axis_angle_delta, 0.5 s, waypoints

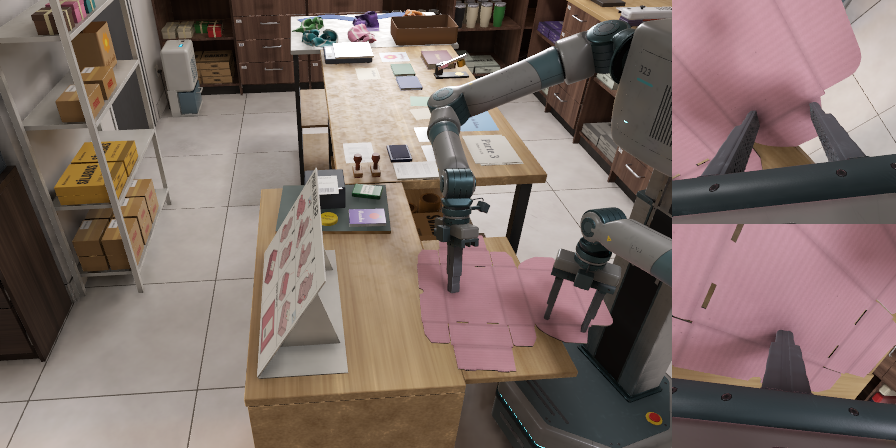R 606 8 16, 13 36 -92, -3 93 36, 0. L 417 194 17, 9 2 -100, -69 72 -5, 70. Base. Camera 1200 867 938, -26 -77 -58, -94 33 -1

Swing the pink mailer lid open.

right position: -0.2 0.4 -1.2; rotation: 0.73 -0.10 -0.68 0.7; gripper: 0.0
left position: 0.8 0.1 2.9; rotation: 0.51 -0.50 0.70 11.8
base: 0.0 0.0 0.0
